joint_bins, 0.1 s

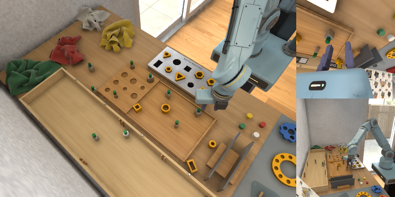R joints 11 30 29 109 -32 51 -25, 526 93 88, 2 3 -100, -64 77 2, 33. Torso joints 455. Base. Camera 918 157 737, -35 -36 -87, -68 73 -3

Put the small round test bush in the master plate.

126 135 132 117 122 136 108 116 128 128 128 128
